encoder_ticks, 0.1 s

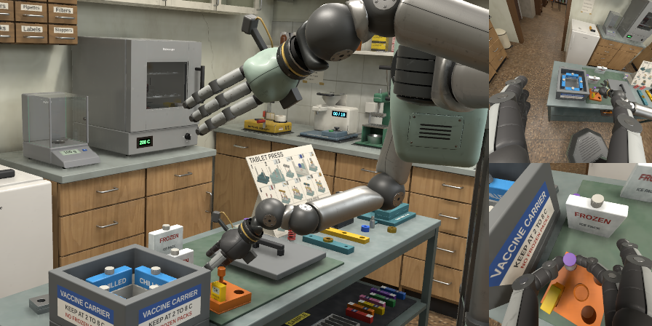R joints 7 11 -51 93 41 -54 105, 554 -64 94, 69 -3 -72, -4 -100 1, 15, tips 0 -18 144, 23 78 145, 0 14 146, -23 78 145. L joints 91 129 -67 142 -43 27 -166, 380 380 567, 73 -45 -52, -44 -89 14, 126, tips 0 76 145, 23 -74 147, 0 -74 147, -23 -74 147. Torso joints 919. Base. Camera 113 1327 678, 24 -95 -20, -97 -25 5
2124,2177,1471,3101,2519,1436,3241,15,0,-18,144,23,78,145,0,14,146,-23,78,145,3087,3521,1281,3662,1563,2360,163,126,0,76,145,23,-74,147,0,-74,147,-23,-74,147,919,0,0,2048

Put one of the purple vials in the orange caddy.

2122,2174,1473,3092,2512,1445,3245,0,0,-9,141,23,78,145,0,1,141,-23,78,145,3087,3521,1280,3662,1563,2360,163,126,0,76,145,23,-74,147,0,-74,147,-23,-74,147,919,0,0,2048
